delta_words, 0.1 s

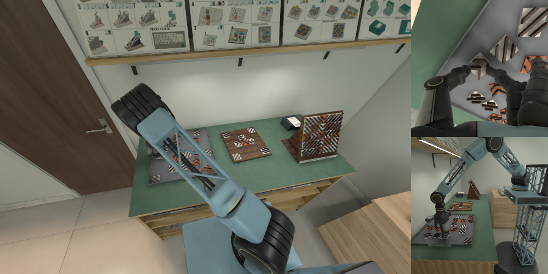R -328 859 648, 0 100 0, 65 0 76, 33, tips 0 -31 176, 30 112 167, 0 25 178, -30 112 167. Base. Head -14 47. Camera 920, 0 73 68, 100 0 0

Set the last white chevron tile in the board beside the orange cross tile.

R right 23 up 22 away 3 ccw 1 close 15t500508498i500492505m500487496r500492505 B500500500
